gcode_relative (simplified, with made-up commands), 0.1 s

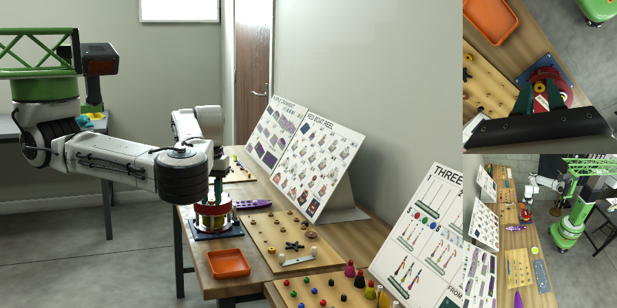R 719 17 112, 0 0 -100, -81 58 0, 28. Base. Camera 372 -1070 564, 34 90 -27, 94 -35 -1

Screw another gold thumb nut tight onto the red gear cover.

G91 G1 X0.0 Y0.0 Z0.0 A-0.1 B0.0 C12.2 S28.4
